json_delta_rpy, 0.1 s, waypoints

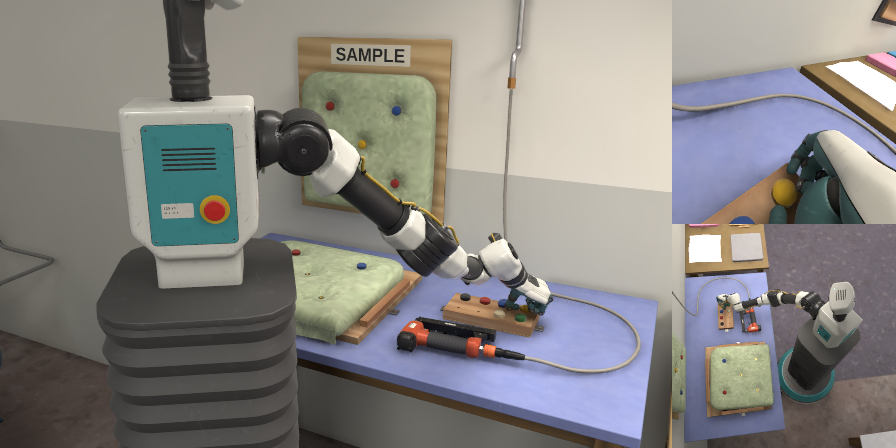R 324 -760 8, 34 -2 -94, -5 -100 0, 22, tips 17 21 107, 16 73 108, 6 43 74, -10 40 66, -21 39 60. Base. Camera -1101 -129 749, 94 -10 -32, -11 -99 -1

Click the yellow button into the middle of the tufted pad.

{"arm": {"position": {"x": 0.3, "y": 0.5, "z": -8.1}, "rotation": {"roll": 0.1, "pitch": 0.0, "yaw": -0.2}, "thumb": {"thumb_x": 0.0, "thumb_y": -0.1, "thumb_z": 0.0}, "index": {"index_x": -0.4, "index_y": 0.4, "index_z": 0.6}, "middle": {"middle_x": 0.0, "middle_y": 0.0, "middle_z": 0.1}, "ring": {"ring_x": -0.1, "ring_y": 0.2, "ring_z": -0.3}, "little": {"little_x": 0.2, "little_y": 0.3, "little_z": 0.1}}, "base": {"forward": -0.2, "left": -0.2, "turn_left": 0.0}}
